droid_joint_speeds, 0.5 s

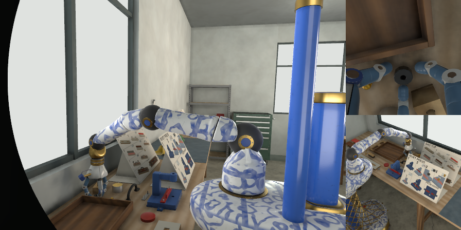R joints 0 75 -21 48 24 60 22, 687 -83 18, 2 1 -100, 77 -64 1, 42, tips 0 -29 147, 25 15 147, -25 14 147. Torso joints 583. Base. Camera 103 764 485, 26 -96 -9, -96 -27 2

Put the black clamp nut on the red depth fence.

[0.00, 0.00, 0.00, 0.00, 0.00, 0.00, 0.00, 0.80, 0.000, 0.015, -0.001, -0.014, -0.008, 0.000, 0.014, -0.009, 0.001, 0.000, 0.000, 0.000, 0.000]
